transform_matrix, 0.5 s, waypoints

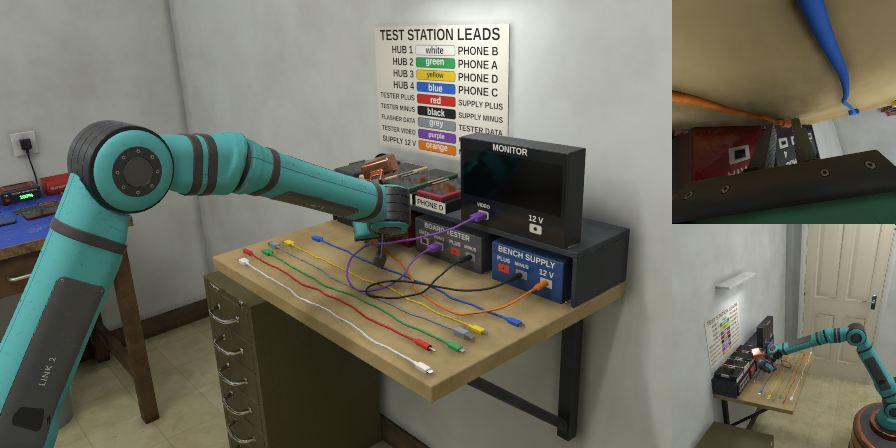R 990 156 17, 42 71 -56, -86 51 0, 23. Camera 67 -878 535, 59 74 -33, 77 -64 -7
matrix: -0.289 -0.858 0.425 0.990 -0.479 0.514 0.712 0.156 -0.829 0.002 -0.560 0.017; gripper: 0.023

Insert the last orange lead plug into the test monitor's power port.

matrix: -0.289 -0.858 0.425 0.991 -0.479 0.514 0.711 0.156 -0.829 0.002 -0.560 0.015; gripper: 0.001
